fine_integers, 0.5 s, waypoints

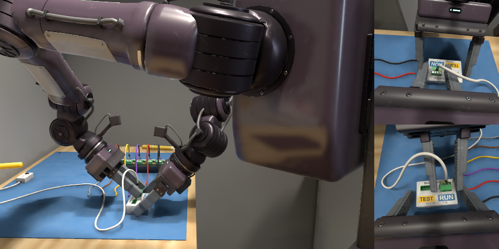R 387 101 18, 54 46 -71, 65 -76 1, 94. L 410 97 41, -57 -48 -67, -65 76 0, 31. Base. Camera -215 582 334, 68 -71 -18, -72 -69 1
38711,10106,1819,-25136,-9361,-10461,9400,40974,9667,4060,8093,-21841,3582,3123,0,0,0

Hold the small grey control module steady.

38720,10107,1829,-25122,-9356,-10470,6480,40987,9677,4072,8139,-21861,3565,3123,4,2,0
